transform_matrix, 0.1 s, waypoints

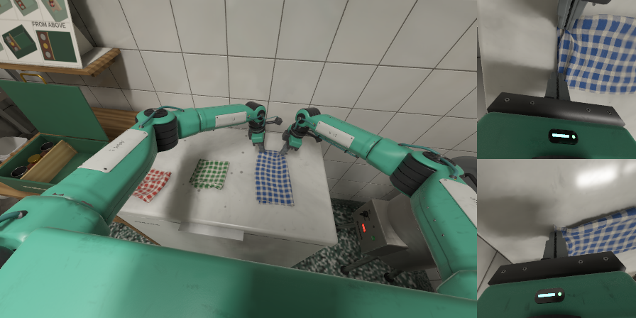R 701 -117 16, -5 26 -96, -100 -2 5, 2. L 702 -17 16, -6 -26 -96, -100 3 5, 2. Base. Head 9 52. Camera 131 11 654, 61 9 -79, 15 -99 0
right matrix: 0.006 -0.999 -0.053 0.701 -0.965 -0.020 0.262 -0.117 -0.263 0.050 -0.963 0.016; gripper: 0.002
left matrix: -0.013 -0.998 -0.058 0.702 -0.966 0.027 -0.256 -0.017 0.257 0.053 -0.965 0.016; gripper: 0.002
base: 0.000 0.000 0.000
head: 0.150 0.901

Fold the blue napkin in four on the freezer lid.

right matrix: 0.004 -0.998 -0.056 0.696 -0.966 -0.019 0.259 -0.117 -0.260 0.053 -0.964 0.036; gripper: 0.003
left matrix: -0.014 -0.998 -0.053 0.697 -0.967 0.027 -0.255 -0.018 0.256 0.048 -0.966 0.036; gripper: 0.003
head: 0.143 0.899
